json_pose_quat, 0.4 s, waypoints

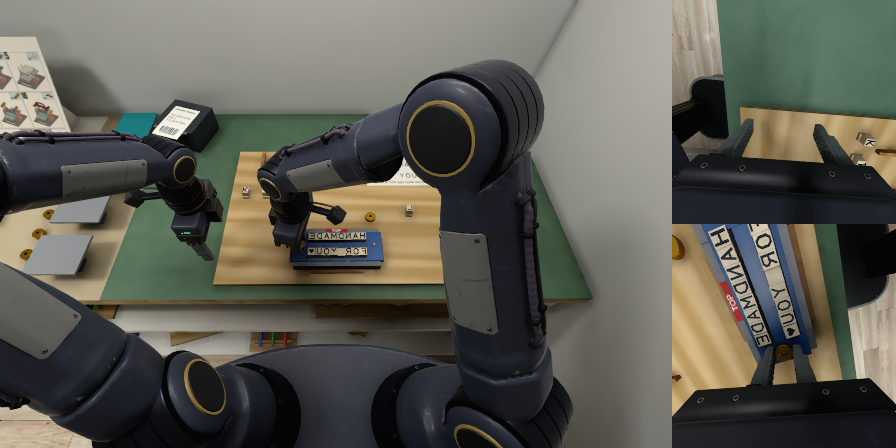R 391 81 872, 0 0 -100, -98 22 0, 24. L 391 260 899, 0 0 -100, 100 0 0, 82. Base. Head 0 58. Camera 42 2 1496, 54 0 -84, 0 -100 0
{"right": {"position": [0.391, 0.081, 0.872], "rotation": [0.001, 0.625, -0.781, 0.001], "gripper": 0.024}, "left": {"position": [0.391, 0.260, 0.899], "rotation": [0.001, 0.706, 0.708, -0.002], "gripper": 0.082}, "base": [0.000, 0.000, 0.000], "head": [0.000, 1.004]}

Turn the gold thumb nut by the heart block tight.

{"right": {"position": [0.391, 0.081, 0.871], "rotation": [0.002, 0.622, -0.783, 0.001], "gripper": 0.039}}
